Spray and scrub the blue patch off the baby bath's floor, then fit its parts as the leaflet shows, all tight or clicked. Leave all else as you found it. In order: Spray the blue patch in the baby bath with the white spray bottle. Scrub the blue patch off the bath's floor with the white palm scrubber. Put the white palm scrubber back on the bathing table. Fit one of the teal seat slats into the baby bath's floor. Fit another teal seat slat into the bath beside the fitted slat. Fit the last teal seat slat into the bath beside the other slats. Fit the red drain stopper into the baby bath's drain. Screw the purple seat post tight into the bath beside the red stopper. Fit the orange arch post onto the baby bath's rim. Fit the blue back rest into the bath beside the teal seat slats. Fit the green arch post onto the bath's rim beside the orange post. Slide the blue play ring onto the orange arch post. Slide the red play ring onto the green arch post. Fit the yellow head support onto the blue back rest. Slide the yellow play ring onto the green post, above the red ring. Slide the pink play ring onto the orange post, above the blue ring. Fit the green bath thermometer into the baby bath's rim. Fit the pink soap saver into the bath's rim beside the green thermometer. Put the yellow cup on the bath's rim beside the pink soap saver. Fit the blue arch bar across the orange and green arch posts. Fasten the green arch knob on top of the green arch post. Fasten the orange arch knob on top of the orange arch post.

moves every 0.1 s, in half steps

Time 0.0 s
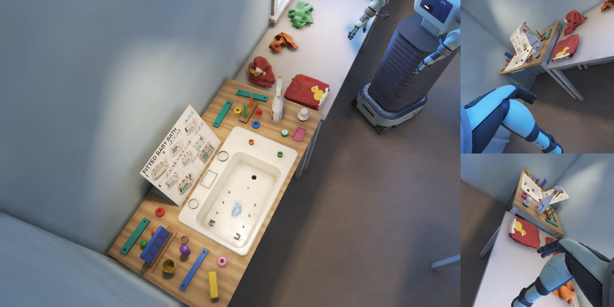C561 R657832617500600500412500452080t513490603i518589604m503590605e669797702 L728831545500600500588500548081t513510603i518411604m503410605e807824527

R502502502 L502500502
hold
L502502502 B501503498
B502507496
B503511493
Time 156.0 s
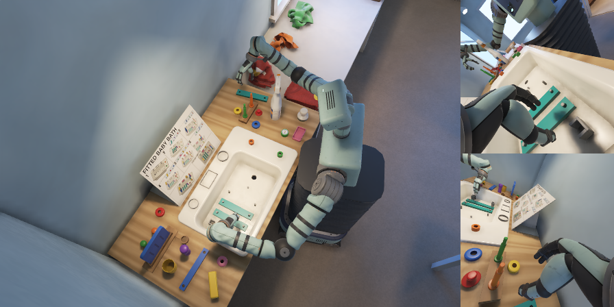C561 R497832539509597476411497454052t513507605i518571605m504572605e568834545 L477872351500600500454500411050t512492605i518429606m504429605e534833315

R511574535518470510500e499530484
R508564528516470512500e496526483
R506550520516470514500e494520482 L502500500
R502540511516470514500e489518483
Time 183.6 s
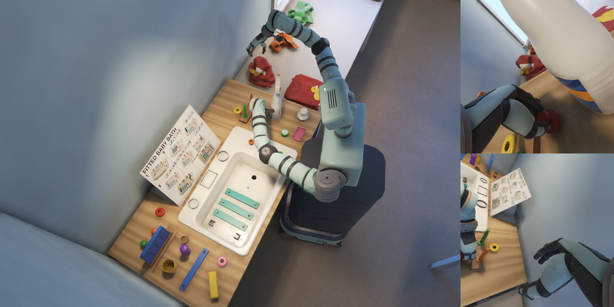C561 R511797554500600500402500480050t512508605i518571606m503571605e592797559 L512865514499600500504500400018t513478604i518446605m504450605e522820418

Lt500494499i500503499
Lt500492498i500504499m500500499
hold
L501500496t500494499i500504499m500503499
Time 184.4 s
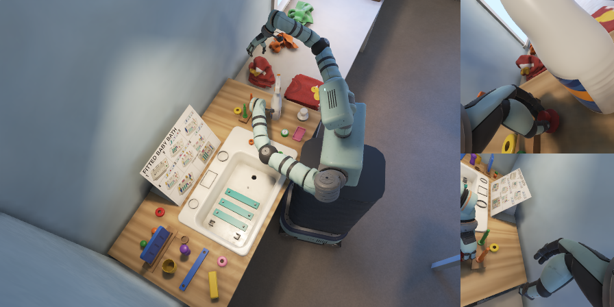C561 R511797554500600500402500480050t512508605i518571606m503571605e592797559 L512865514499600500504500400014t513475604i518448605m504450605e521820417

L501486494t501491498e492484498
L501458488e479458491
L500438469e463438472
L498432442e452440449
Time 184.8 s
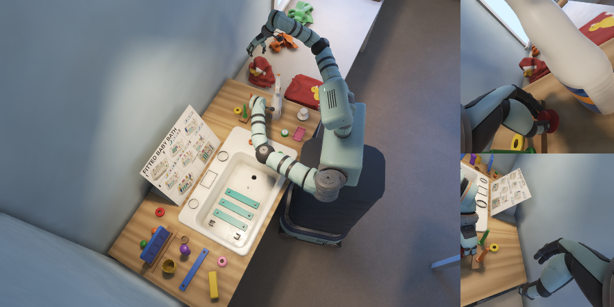C561 R511797554500600500402500480050t512508605i518571606m503571605e592797559 L512859512499600500504500400014t513475604i517448605m503451605e516812414

L495446419t501489497i500507498
L493472400498502498500t501487496i500508498m500504499e454492410
L493492390e460508401
L491500390
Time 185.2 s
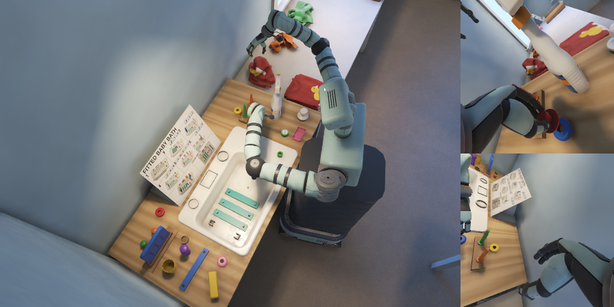C561 R511797554500600500402500480050t512508605i518571606m503571605e592797559 L510849493499600500503500400013t513475604i518448605m503451605e506808394

L491502390i499509497m501505498
L493502390
L493502390
L493500390
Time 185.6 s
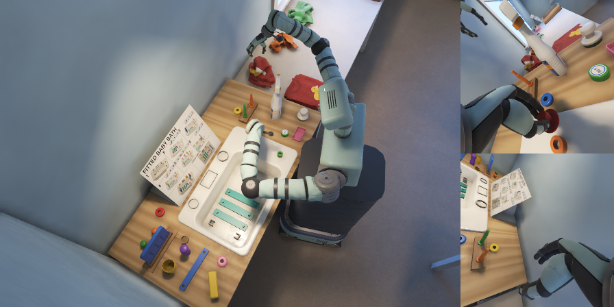C561 R511797554500600500402500480050t512508605i518571606m503571605e592797559 L508850470499600501503501400013t513475604i517448605m504451605e502809370

L491504390
L491510390
L492520394
L493538400
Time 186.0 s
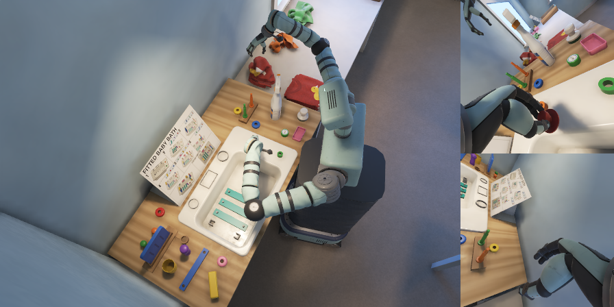C561 R511797554500600500402500480050t512508605i518571606m503571605e592797559 L506851443500600500503500400013t513475604i517448605m504451605e506809346

L494560413
L495580429
L497592446t500492498i500506498m500503499
L498600463
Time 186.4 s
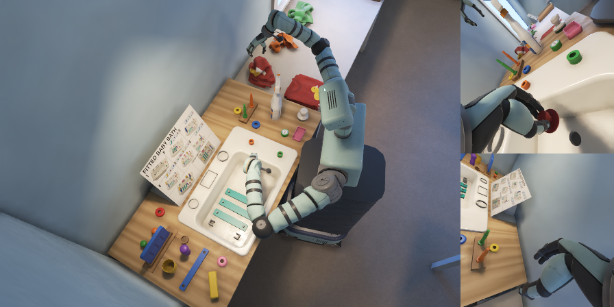C561 R511797554500600500402500480050t512508605i518571606m503571605e592797559 L504868427500600500503500400013t513475604i517448605m504451605e513818332

L499594475
L502576482t500490497
L503548488t500489497i500507498m500504498
L501520496t500490497
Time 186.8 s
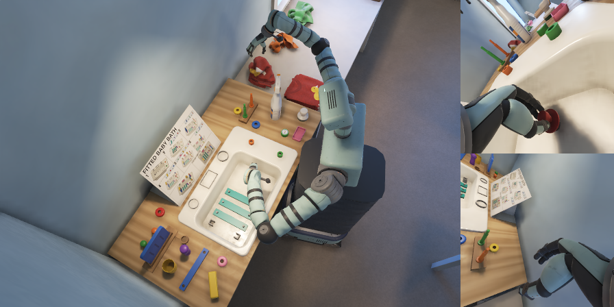C561 R511797554500600500402500480050t512508605i518571606m503571605e592797559 L504884423500600500503500400014t513475604i518448605m504451605e517827330

L500506498t500491498i499506499
Lt501491498m500503499
Li499506498
hold
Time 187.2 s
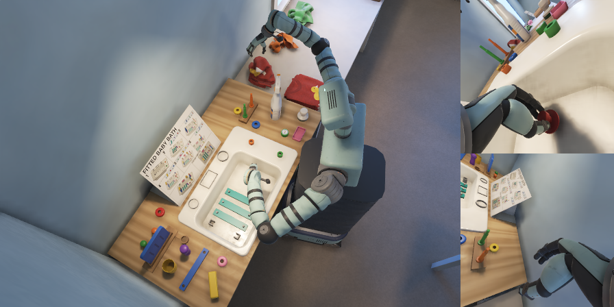C561 R511797554500600500402500480050t512508605i518571606m503571605e592797559 L504885423500600500503500400014t513475604i518448606m503451605e517827330

hold
hold
hold
L502502500
hold
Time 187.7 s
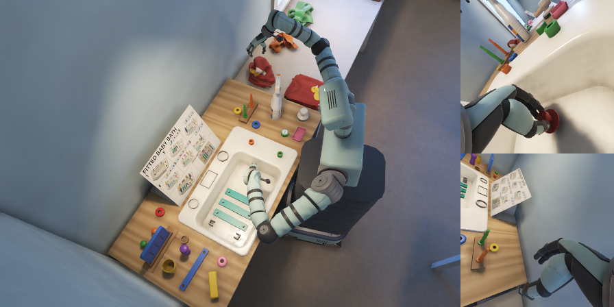C561 R511797554500600500402500480050t512508605i518571606m503571605e592797559 L504885423500600500503500400014t513475604i518448605m503451605e517827330

hold
hold
L500502500
L498504502502500500500
L498504502
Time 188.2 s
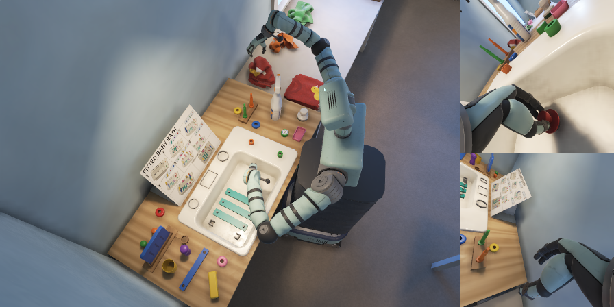C561 R511797554500600500402500480050t512508605i518571606m503571605e592797559 L503885424500600500503500400014t513475604i518448605m503451605e517827330

L500506502502500500500
L502506500
L502508498
L500510498
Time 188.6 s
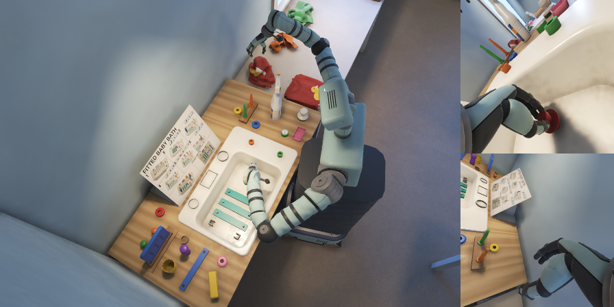C561 R511797554500600500402500480050t512508605i518571606m503571605e592797559 L503886424500600501503501400014t513475604i518448605m503451605e518828331

L500510498
L502510498
L502510498
L500510498
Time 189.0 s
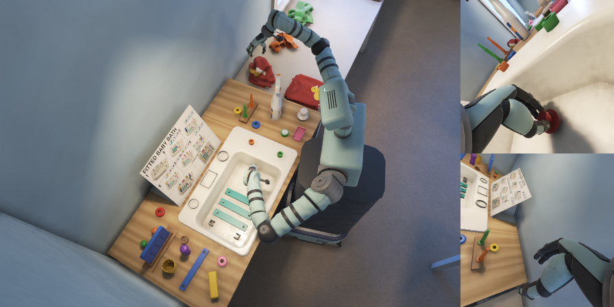C561 R511797554500600500402500480050t512508605i518571606m503571605e592797559 L503888424500600501503501400014t513475604i518448605m503451605e518829331

L500510498
L502510498
hold
hold
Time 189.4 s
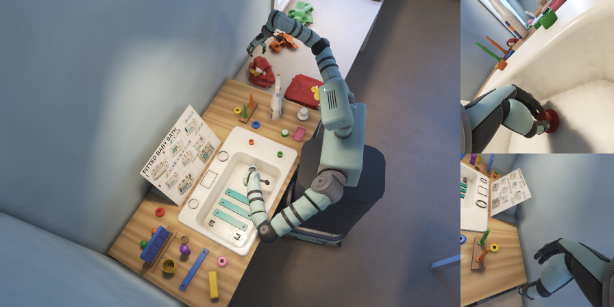C561 R511797554500600500402500480050t512508605i518571606m503571605e592797559 L503889424500600501503501400014t513476604i518448605m503451605e518830331

Lt501486496i500509497m500504498
L502512498t503476490i499515494m501508496
L502522498t504468485i499520491m501510495
L502524498
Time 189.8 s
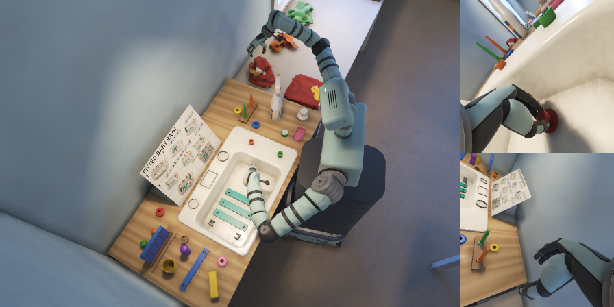C561 R512796554500600500402500480050t512508605i518571606m503571605e592797559 L503890424499600501503501400011t512474604i516449604m504452604e518831331

L502524498
L500524498
L502524498
L502522498
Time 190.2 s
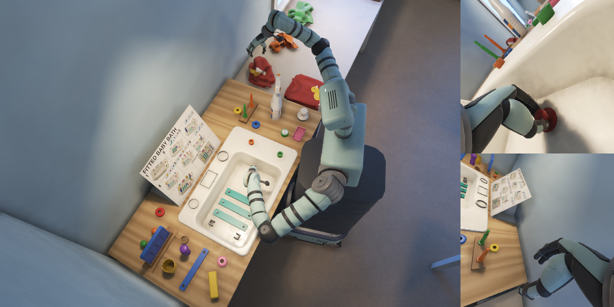C561 R512797554500600500402500480050t512508605i518571606m503571605e592797559 L503892424499600501503501400010t512474604i515450604m504454603e519832331

L502524498
L504524499
L504524499
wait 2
L502516498
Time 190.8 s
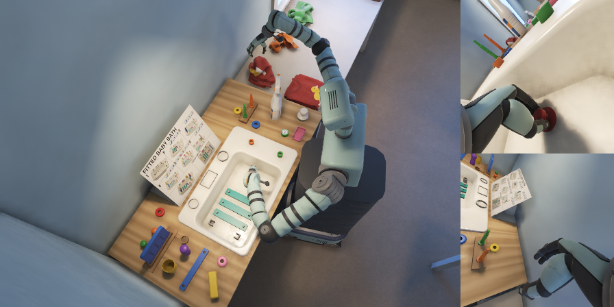C561 R512796554500600500402500480050t512508605i518571606m503571605e592797559 L503892424499600501503501400009t512473604i515450604m504454603e519832332

L502508498500500498500t503476490i502515494m500505498
L502506498t501492498i501505499m500502500
L502506498t500501500i499500500m500499500
Li499499500
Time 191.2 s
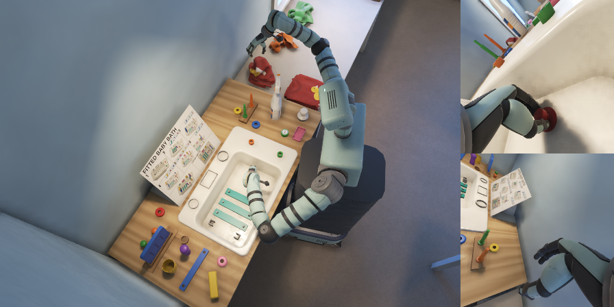C561 R511797554500600500402500480050t512508605i518571606m503571605e592797559 L503892424500600501503501400010t513474604i516449604m504454604e519832331

Lt500501500i499498500m500498500
Lt500502500i500498500m500497500
L502500498t500505500i500494500m500491501
L503476497t500511500i501489500m500484501
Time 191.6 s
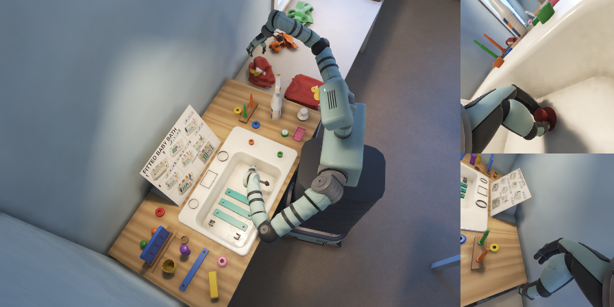C561 R511797554500600500402500480050t512508605i518571606m503571605e592797559 L503892424500600501503501400017t512477604i515446604m504450604e519832331

L499450494500496500500t500504500i502496500m500491501
L488432481500488500500t500505501i502494501m500492501
L475424464500478500500t500507501i502491501m500491501
L465424452500470500500t500512501i501486501m500487501
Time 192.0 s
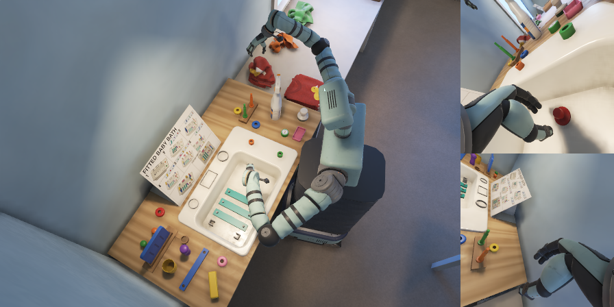C561 R511797554500600500402500480050t512508605i518571606m503571605e592797559 L499876418500600501515501401039t512486605i517435606m504435605e518822326

L460428446498466500500t500510500i501490500m500489500
L461430445498466498500
L461430445500466500500
L458432446500464500500i500499500
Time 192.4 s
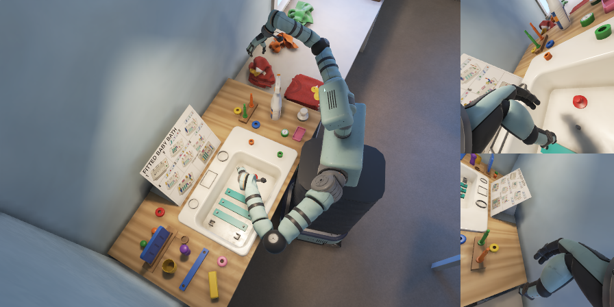C561 R511797554500600500402500480050t512508605i518571606m503571605e592797559 L489859406500600500541500409055t512494605i518427605m504427605e523808317

L458436446498466500500
L457442442498466500500
L456448439500464500500
L455458435500464500500
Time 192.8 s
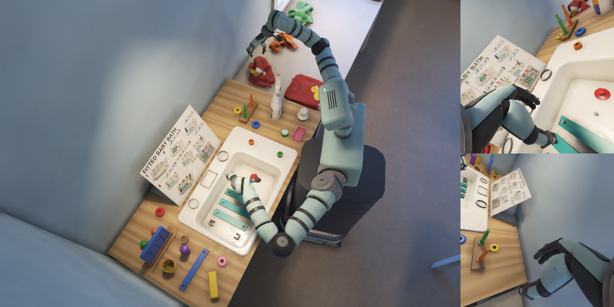C561 R511797554500600500402500480050t512508605i518571606m503571605e592797559 L481848395500600500562500421056t512495605i518426606m504426605e529798311

L451468432498466500500
L448476429498466500500
L446484427500466502500
L445492425500466502500
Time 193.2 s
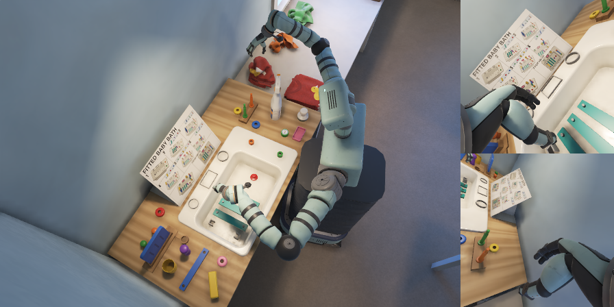C561 R511797554500600500402500480050t512508605i518571606m503571605e592797559 L467841377501600500582500443056t512495605i518426606m504426605e534793308

L443500420498464500500
L443502420498464500500
L443504420500466502500
L441506420500466502500
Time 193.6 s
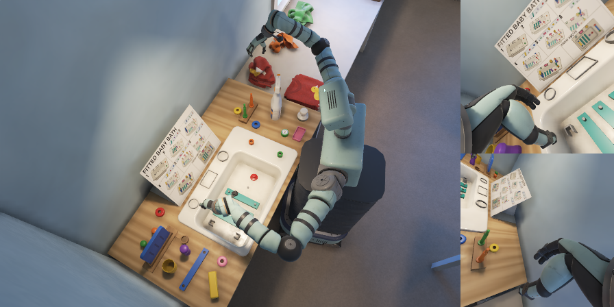C561 R511797554500600500402500480050t512508605i518571606m503571605e592797559 L454841360501600501595499467056t512495605i518426606m504426605e535793308

L441506420498464502500
L443506422498464502500
L443506422498466502500
L441508420498466502500
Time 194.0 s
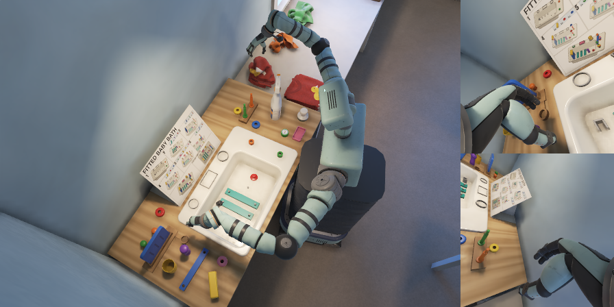C561 R511796554500600500402500480050t512508605i518571606m503571605e592797559 L440842342501600500600499494056t512495605i518426606m504426605e532795310

L441508422498464502500
L441508422498464502500
L443510424498466502500e457512540
L453510435498470502500
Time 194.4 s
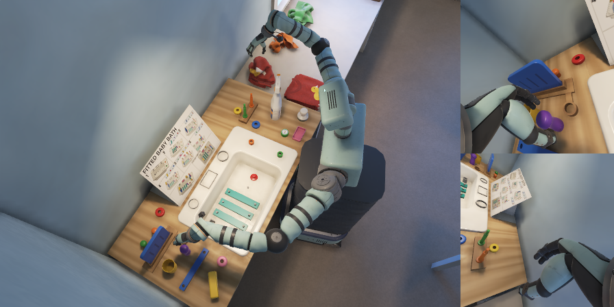C561 R511796554500600500402500480050t512508605i518571606m503571605e592797559 L427843325501600501598499521056t512495605i518426606m504426605e524799316

L462506449498476502500
L479504473498486502500
L495502493
L502502500
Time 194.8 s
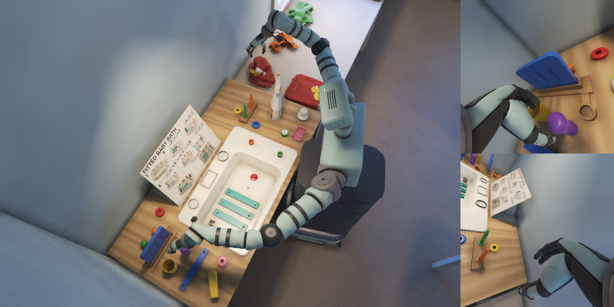C561 R511797554500600500402500480050t512508605i518571606m503571605e593797559 L423844319501600500596499529056t512495605i518426606m504426605e519800321

hold
hold
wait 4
L504500501
hold
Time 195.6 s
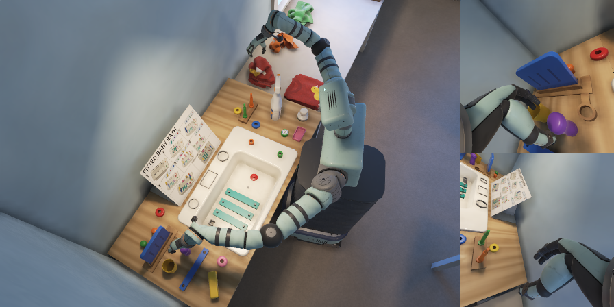C561 R511796554500600500402500480050t512508605i518571606m503571605e593797559 L423844320501600500596499529056t512495605i518426606m504426605e519800321

hold
L504528501
L503552503t500498500i500502500m500503500
L502556502502502500500t500496500i500504500m500505500
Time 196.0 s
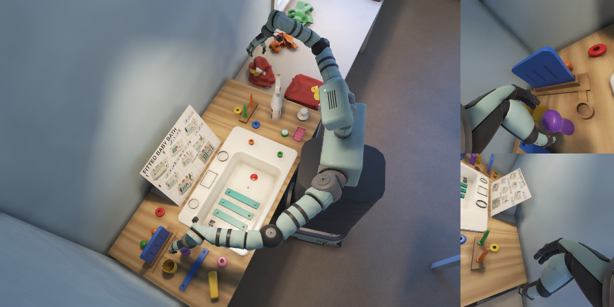C561 R511797554500600500402500480050t512508605i518571606m503571605e593797559 L423849320501600500596499529055t512494605i518427606m504427605e519802321

L502548502
L504528501500500502500t500496500i500504500m500505500
L504508501t500496500i500505500m500505500
Lt500496500m500505500
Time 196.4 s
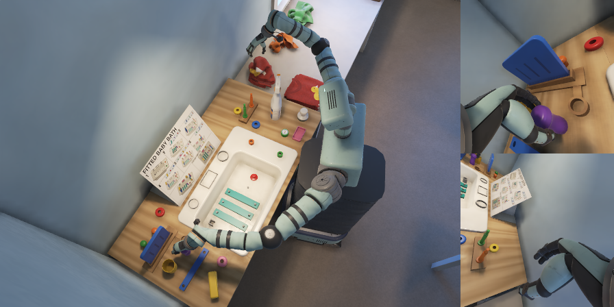C561 R511796554500600500402500480050t512508605i518571606m503571605e593797559 L423856320500600500596500529047t512491605i517431606m504432605e519805321

Lt500496500i500505500m500505500
Lt500496500i500505500m500505500
Lt500496500i500506500m500505500
Lt500501500i500506500m499500500
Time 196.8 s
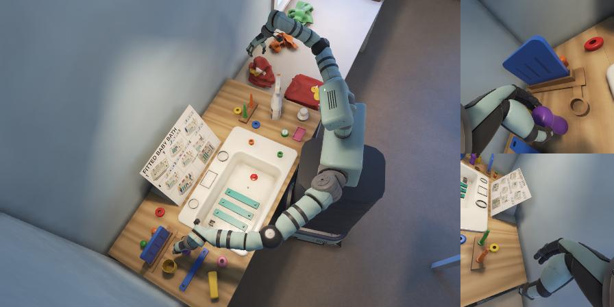C561 R511797554500600500402500480050t512508605i518571606m503571605e593797559 L423856320500600500596500529037t513487605i517438606m504438605e519805321

Lt500496499i500503499m500501499
Lt501487498i500507499m500503499
Lt502478495i500510497m500506498
L504498501t501484497i500509498m500505499
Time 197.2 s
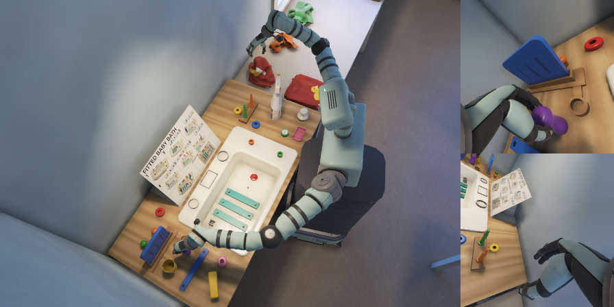C561 R511797554500600500402500480050t512508605i518571606m503571605e593797559 L423856320500600500596500529034t513485604i518438605m503438605e519805321

L510478508t501484497i500511498m500506499
L518456520500502500500m500507499
L538456543500504500500
L558464566500504500500t501483497i499512497
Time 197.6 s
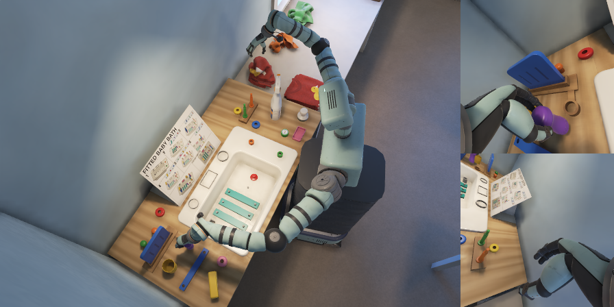C561 R511796554500600500402500480050t512508605i518571606m503571605e593797559 L429848327500600500596500527034t513485604i518439606m503439605e523801317

L566470575502506500500t502480496i499513497m501507498
L565472579502506498500t502478495i499514496m501508497
L567478580500506498500i499514496
L566482582500506498500
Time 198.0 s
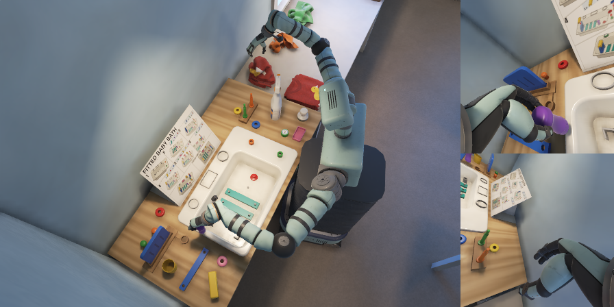C561 R511797554500600500402500480050t512508605i518571606m503571605e592797559 L443842345499600499597501523034t513485604i518439605m504439605e530795311

L566488582502508498500
L569492580502508498500e502482498
L571496581500506498500
L568500582500506498500
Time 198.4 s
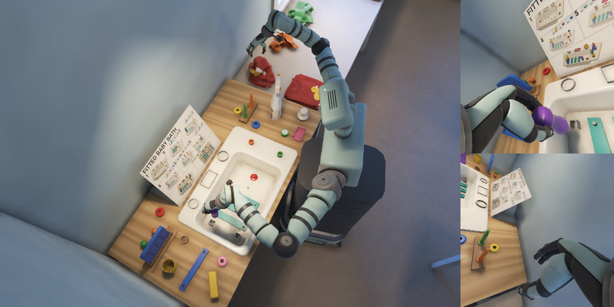C561 R511796554500600500402500480050t512508605i518571606m503571605e592797559 L458840363499600500598501518034t513485605i518439605m504440605e531791310

L568508582500506498500
L567516580500506498500
L565526577502508498500
L564536575502508498500
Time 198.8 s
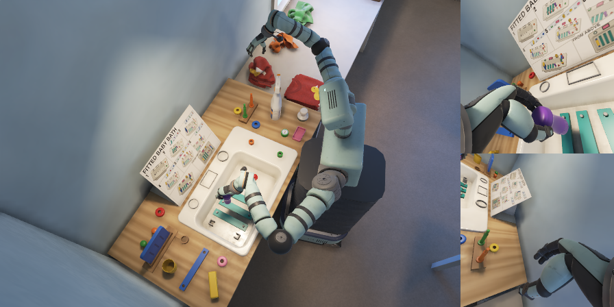C561 R511797554500600500402500480050t512508605i518571606m503571605e592797559 L472844380500600500599500513034t513485605i518439605m504440605e527793314

L562546573500506498500
L559554570500506500500
L554562565500506500500
L551568560500506498500
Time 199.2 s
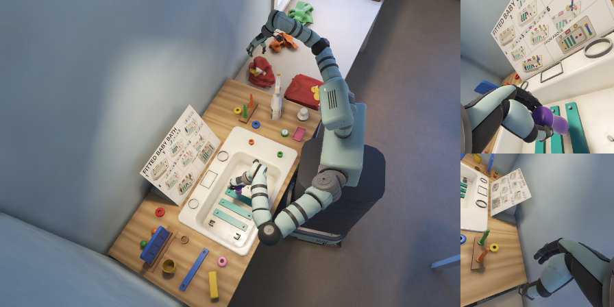C561 R511797554500600500402500480050t512508605i518571606m503571605e592797559 L485857396500600500600500508034t513485605i518439605m504440605e518801322

L551570558500506498500e462544551
L548570553500506500500
L539556545502506500500
L530542533
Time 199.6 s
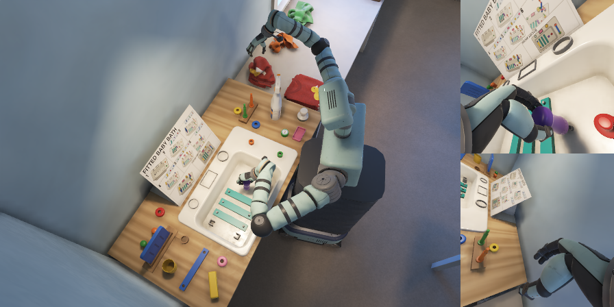C561 R511797554500600500402500480050t512508605i518571606m503571605e592797559 L494870407500600500600500504034t513485605i518439605m504440605e511812334

L517524516500502500500
hold
hold
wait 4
L501500496
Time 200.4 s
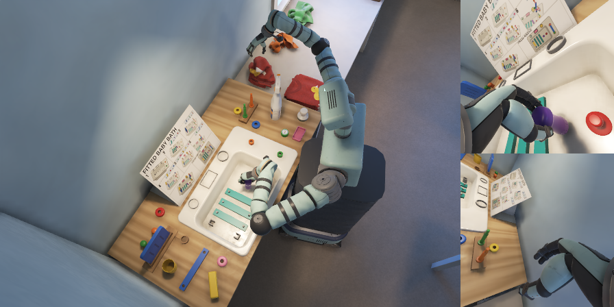C561 R511797554500600500402500480050t512508605i518571606m503571605e592797559 L495872408500600500600500503034t513485605i518439605m504440605e510814336

hold
hold
hold
L498504498500500498500
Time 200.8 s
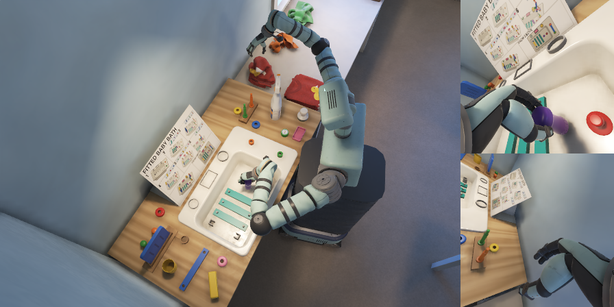C561 R511797554500600500402500480050t512508605i518571606m503571605e592797559 L495872408500600500600500503034t513485605i518439605m504440605e511814336

L497508497
L497508495500500498500
L498506498
L500506498
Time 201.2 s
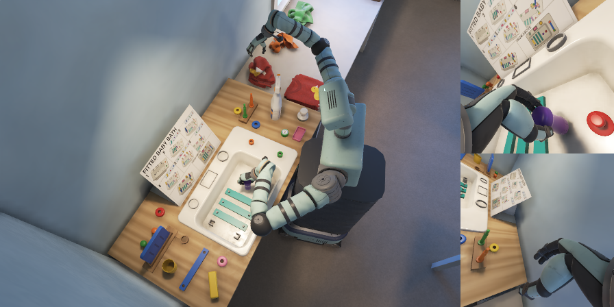C561 R511797554500600500402500480050t512508605i518571606m503571605e592797559 L494873408502600500600498503034t513485605i518439605m504440605e511815335

L502510498
L502510498
L502510498
L502512498
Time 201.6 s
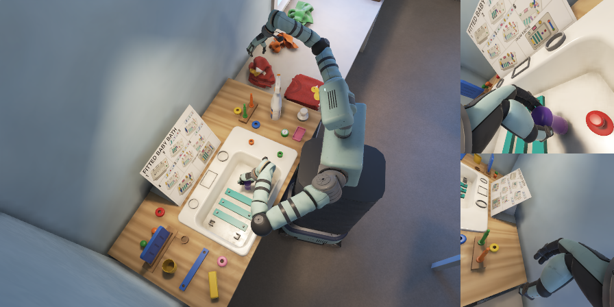C561 R512797554500600500402500480050t512508605i518571606m503571605e592797559 L494874408501600500600499503034t513486605i518439605m504439605e511816335

L500500498
hold
hold
hold
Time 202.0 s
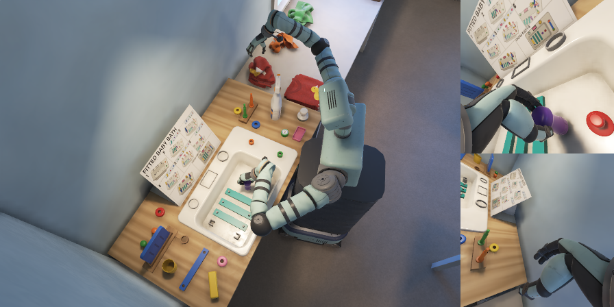C561 R511797554500600500402500480050t512508605i518571606m503571605e592797559 L494874408502600500600498503034t513485605i518439605m504440605e511815335

hold
hold
L502494498502500500500
L504488499
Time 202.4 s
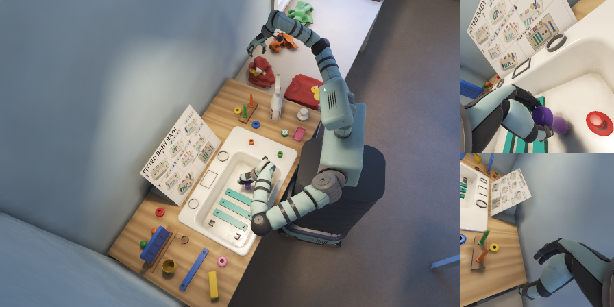C561 R511797554500600500402500480050t512508605i518571606m503571605e592797559 L494873408502600501600498503034t513485605i518439605m504440605e511815335

hold
L502498498
hold
hold
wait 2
